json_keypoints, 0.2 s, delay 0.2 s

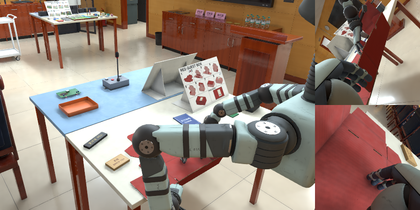R 503 -35 794, -9 6 -99, 33 94 2, 81, tips 12 -10 103, 18 88 105, 4 87 104, -11 89 102. L 335 233 828, 22 -28 -93, -56 75 -36, 50, tips 13 -8 105, 18 -70 105, 3 -71 105, -10 -71 102. Base. Camera -193 806 1629, 67 -59 -45, -65 -76 2
{"right": {"points": [514.0, -41.2, 913.3, 486.5, -82.1, 792.9, 519.3, 13.0, 795.1], "thumb": [12.4, -9.6, 103.4], "index": [17.8, 87.7, 104.8], "middle": [4.4, 86.7, 104.4], "ring": [-10.7, 88.8, 102.1]}, "left": {"points": [308.7, 267.6, 940.0, 315.3, 259.7, 815.5, 354.1, 207.2, 840.5], "thumb": [12.6, -8.2, 104.7], "index": [17.7, -70.3, 105.3], "middle": [3.3, -71.0, 105.3], "ring": [-10.5, -71.3, 102.1]}, "base": [0.0, 0.0, 0.000]}

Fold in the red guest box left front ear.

{"right": {"points": [513.6, -41.5, 903.5, 484.1, -84.8, 784.4, 516.9, 10.2, 784.2], "thumb": [12.4, -9.8, 104.1], "index": [17.8, 88.2, 104.8], "middle": [2.4, 88.9, 105.2], "ring": [-10.6, 88.1, 102.1]}, "left": {"points": [312.5, 228.8, 905.7, 330.3, 212.0, 783.2, 375.0, 169.1, 815.5], "thumb": [12.7, -8.4, 104.6], "index": [17.6, -70.0, 105.4], "ring": [-10.5, -71.1, 102.1]}, "base": [0.0, 0.1, 0.000]}
